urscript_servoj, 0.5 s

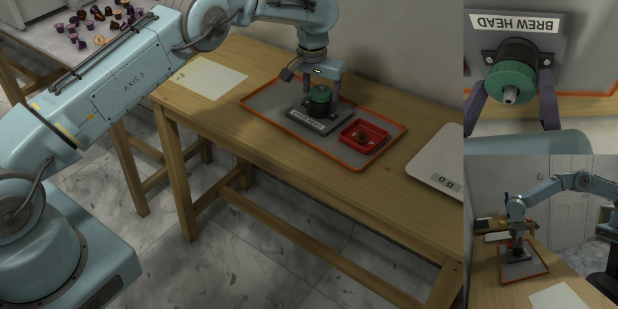R joints 5 69 -5 47 -15 76 -40, 757 -78 79, 0 1 -100, -16 99 1, 63. Torso joints 480. Base. Camera -9 -534 698, 53 50 -68, 65 -76 -6
servoj([0.0809, 1.2100, -0.0920, 0.8119, -0.2674, 1.3266, -0.6898])
rq_move(32)
set_torso([0.480])
set_base([0.000, 0.000, 0.0000])

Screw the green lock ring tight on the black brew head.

servoj([0.1924, 1.1368, 0.1085, 0.9801, -0.4427, 1.2154, -1.6675])
set_base([0.000, 0.000, 0.0001])
